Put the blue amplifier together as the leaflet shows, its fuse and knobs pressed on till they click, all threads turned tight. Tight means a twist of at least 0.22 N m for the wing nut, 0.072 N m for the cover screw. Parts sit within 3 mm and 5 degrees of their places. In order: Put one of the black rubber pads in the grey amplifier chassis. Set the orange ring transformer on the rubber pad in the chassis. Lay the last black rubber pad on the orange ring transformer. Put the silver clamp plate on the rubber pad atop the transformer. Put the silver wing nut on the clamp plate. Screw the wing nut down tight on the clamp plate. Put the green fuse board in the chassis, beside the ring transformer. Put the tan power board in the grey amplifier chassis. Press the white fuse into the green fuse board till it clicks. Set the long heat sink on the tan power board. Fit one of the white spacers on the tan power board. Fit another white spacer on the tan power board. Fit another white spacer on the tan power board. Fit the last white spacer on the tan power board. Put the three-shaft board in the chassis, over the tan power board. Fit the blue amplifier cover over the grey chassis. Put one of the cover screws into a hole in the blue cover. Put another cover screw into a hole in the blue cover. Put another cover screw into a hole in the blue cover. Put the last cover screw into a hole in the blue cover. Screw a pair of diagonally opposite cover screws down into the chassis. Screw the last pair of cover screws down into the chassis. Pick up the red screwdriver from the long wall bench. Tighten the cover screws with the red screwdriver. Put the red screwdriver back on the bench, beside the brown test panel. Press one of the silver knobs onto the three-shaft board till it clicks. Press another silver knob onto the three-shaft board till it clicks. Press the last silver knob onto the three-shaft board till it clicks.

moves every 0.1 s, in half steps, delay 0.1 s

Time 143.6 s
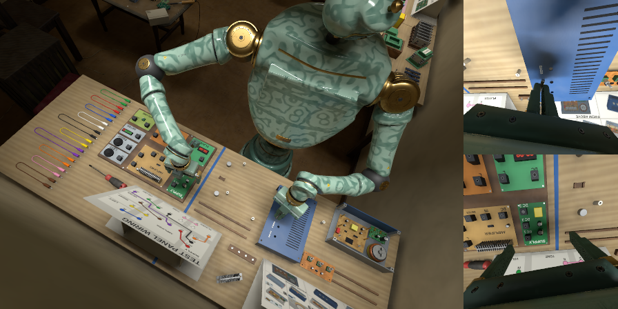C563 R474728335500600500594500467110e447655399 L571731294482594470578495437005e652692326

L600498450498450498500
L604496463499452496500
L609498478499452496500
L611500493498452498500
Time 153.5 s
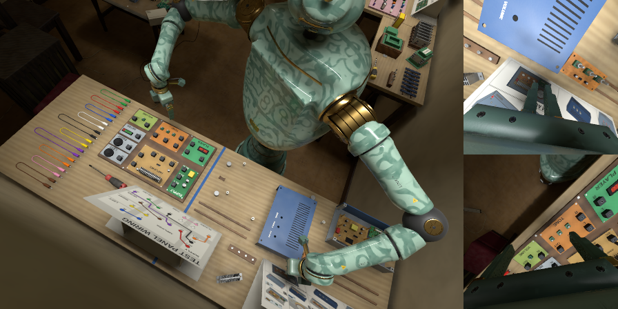C563 R448728415500600500553500415110e466655482 L579735253501600501599499485013e637644278

L497500504
L493502507502498500500
L488502510502496500500
L483502515502496502500
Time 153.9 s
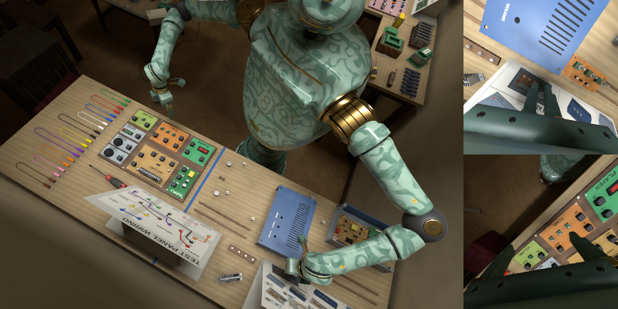C563 R448728415500600500553500415110e466655482 L578735254501600501599500487013e636644277

L481504519502494502500
L476504522504494503500e492514499
L469504525504494503500e485510493
L467502527504492501500e485510493
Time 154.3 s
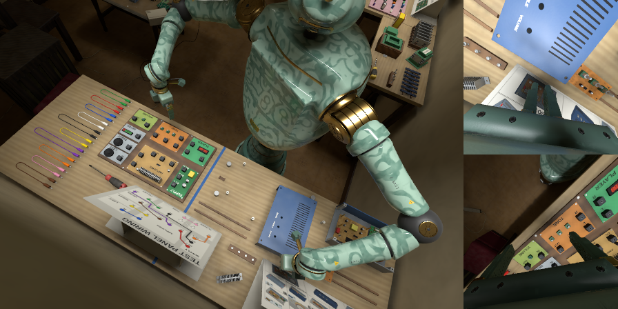C563 R448728415500600500553500415110e466655482 L573736259499600503600502491013e634647277

L465500528504492501500e481508491
L463500528504492503500e479508490
L463498528502492502500e477506490
L465496526502494500500e475506490
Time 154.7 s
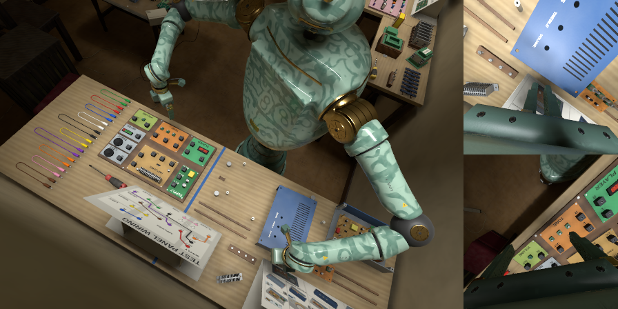C563 R448728415500600500553500415110e466655482 L565736265498600505600502497013e629649275

L465492525500494500500e474500487
L466492523500494500500e474498487
L470490519498494500500e476496488
L475490518498494500500e476492488
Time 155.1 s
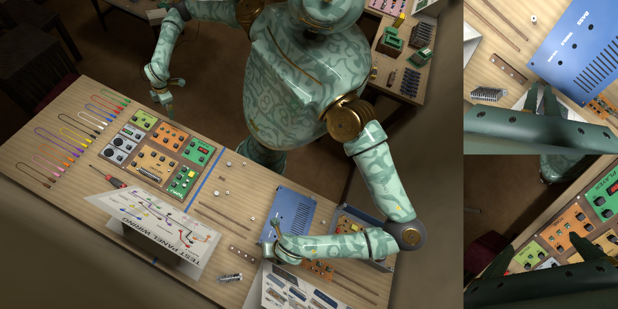C563 R448728415500600500553500415110e466655482 L558735269498600504600502502013e624649272

L477488514498494500500e477494490
L480488511498494498500e479492490
L484490509496496497500e481492491
L487490506496496499500e485492493
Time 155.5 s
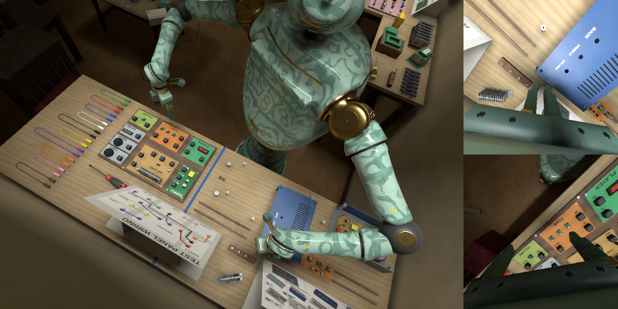C563 R448728415500600500553500415110e466655482 L553733272499600502600501506013e619647270

L491490505e489490494
L494492501498498500500e491490494
L496494499
L498496502498498498500
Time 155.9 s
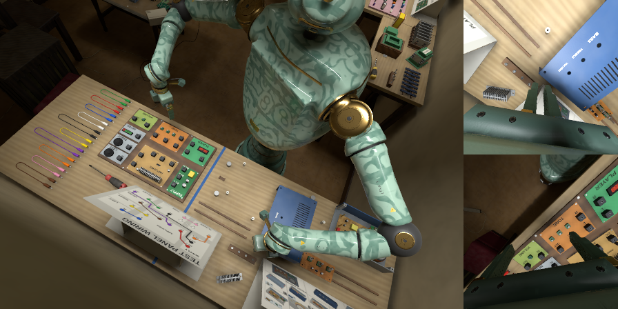C563 R448728415500600500553500415110e466655482 L551731272500600501600500508013e618646269

hold
hold
hold
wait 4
L482502485500500502540
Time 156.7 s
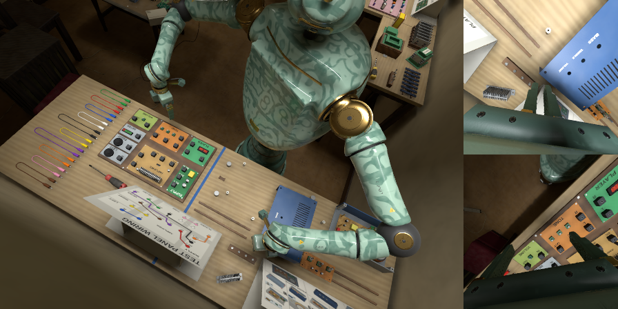C563 R448728415500600500553500415110e466655482 L551731272500600500600500508013e617646269

L461506465500500502540
L442512447500498500540
L432514436500496500535
L425514430
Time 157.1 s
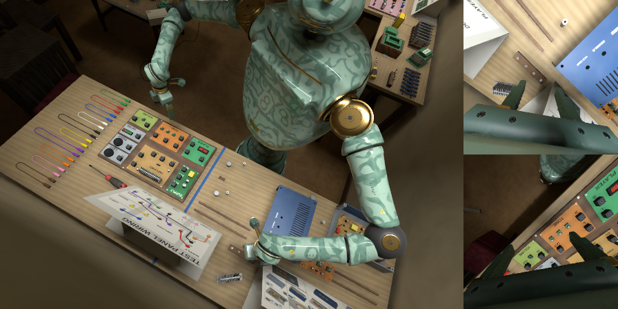C563 R448728415500600500553500415110e466655482 L540733262500600500600500510084e607651268

L425518428500496500500
L430526435
L440534445498498502500
L462540463
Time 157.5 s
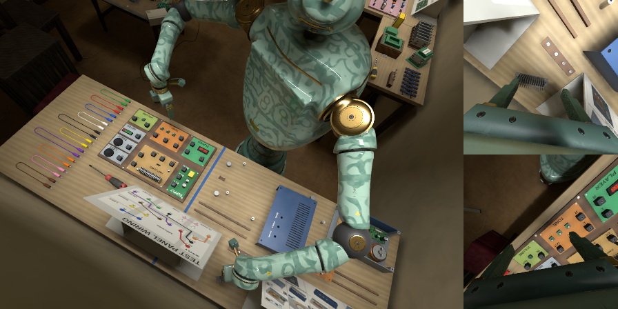C563 R448728415500600500553500415110e466655482 L525739248501600501599499511084e590659269

L481538481498498502500
L495524493
hold
hold
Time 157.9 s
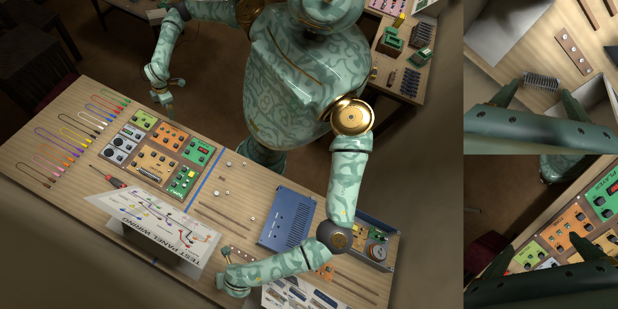C563 R448728415500600500553500415110e466655482 L523745246500600501599500512084e585662271

L500500500498500500500
L500500500
hold
L500500500
